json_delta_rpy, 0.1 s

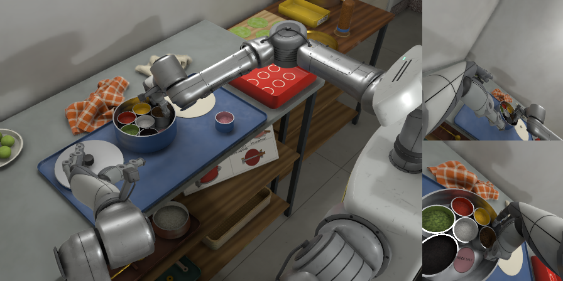R 762 -101 64, -6 -13 -99, 92 -40 0, 40, tips 12 12 134, 17 89 135, 7 47 72, -11 45 64. L 536 295 325, 39 -87 -30, -91 -41 2, 104, tips 9 10 133, 25 -112 135, 6 -113 135, -11 -113 131. Base. Camera 27 688 966, 41 -59 -70, -82 -57 1

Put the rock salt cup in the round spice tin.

{"right": {"position": {"x": -5.9, "y": -2.9, "z": 15.9}, "rotation": {"roll": 0.0, "pitch": 0.0, "yaw": -1.1}, "grip": 0.38, "middle": {"middle_x": 0.0, "middle_y": -0.4, "middle_z": 2.3}, "ring": {"ring_x": 0.1, "ring_y": 0.3, "ring_z": 1.4}}}
